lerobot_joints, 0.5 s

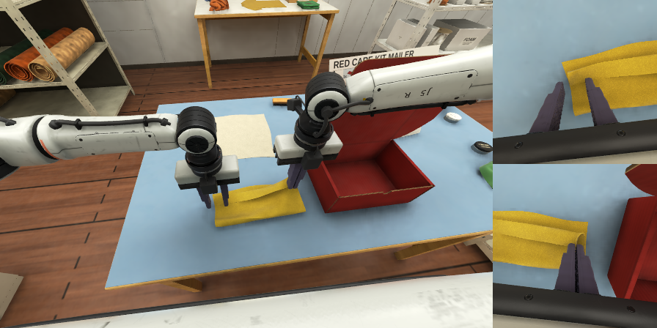R joints 108 40 -115 117 -84 72 -110, 396 -160 68, 0 0 -100, 4 -100 0, 2. L joints 83 24 -94 109 82 -86 88, 379 51 30, 0 0 -100, 4 -100 0, 36. Torso joints 325. Base. Head -6 52. Camera 145 -8 487, 62 -6 -78, -10 -100 0
{"right_j1.pos": 107.5, "right_j2.pos": 40.2, "right_j3.pos": -115.0, "right_j4.pos": 116.5, "right_j5.pos": -83.9, "right_j6.pos": 72.0, "right_j7.pos": -109.5, "right_grip.pos": 1, "left_j1.pos": 83.3, "left_j2.pos": 23.8, "left_j3.pos": -94.0, "left_j4.pos": 109.4, "left_j5.pos": 82.1, "left_j6.pos": -85.7, "left_j7.pos": 88.2, "left_grip.pos": 28, "t1.pos": 324.7, "forward.pos": 0.0, "left.pos": 0.0, "turn_left.pos": 0.0, "pan.pos": -5.6, "tilt.pos": 51.7}

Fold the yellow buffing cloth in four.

{"right_j1.pos": 107.5, "right_j2.pos": 40.2, "right_j3.pos": -115.0, "right_j4.pos": 116.5, "right_j5.pos": -83.9, "right_j6.pos": 71.9, "right_j7.pos": -109.5, "right_grip.pos": 0, "left_j1.pos": 81.8, "left_j2.pos": 23.8, "left_j3.pos": -94.9, "left_j4.pos": 108.9, "left_j5.pos": 80.4, "left_j6.pos": -84.6, "left_j7.pos": 88.0, "left_grip.pos": 28, "t1.pos": 324.7, "forward.pos": -0.1, "left.pos": 0.0, "turn_left.pos": 0.0, "pan.pos": -5.6, "tilt.pos": 51.7}
